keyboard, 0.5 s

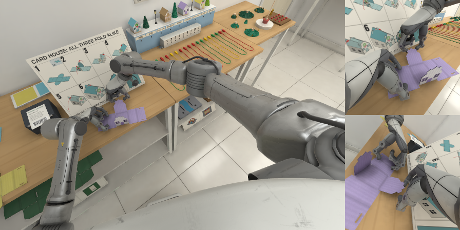R -271 635 517, 2 100 1, -96 2 -28, 17, tips 16 28 122, 17 75 124, 7 47 80, -11 44 71. L -312 653 405, 53 84 13, 27 -1 -96, 29, tips 15 -19 122, 16 -82 123, 7 -47 81, -11 -43 72. Base. Head -17 56. Camera 1460, 0 83 56, 100 0 0

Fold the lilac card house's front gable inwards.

R> d10 r31 s36 L> z4
